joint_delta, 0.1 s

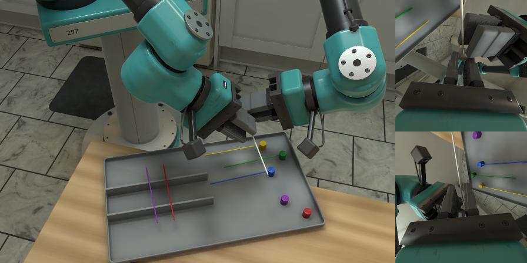R joints -17 55 76 46 27 -6, 747 74 132, 35 70 -62, -14 -61 -78, 14. L joints 0 62 56 41 92 153, 706 102 128, -38 -84 -39, -13 -37 92, 13. Camera 1149 -158 659, -61 22 -76, 34 94 0

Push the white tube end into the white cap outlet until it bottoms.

R502495503498502501500 L500500500500500500487
